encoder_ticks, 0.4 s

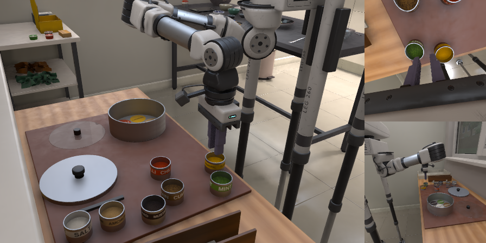R joints 22 104 -88 128 -78 84 -75, 515 256 122, 0 0 -100, 0 -100 0, 20. Torso joints 631. Base. Camera 857 804 534, -37 -80 -48, -91 41 1
2298,3229,1051,3502,1165,2999,1199,20,631,0,0,2048

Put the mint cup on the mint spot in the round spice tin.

2282,3208,1004,3506,1118,2972,1215,20,631,0,0,2048
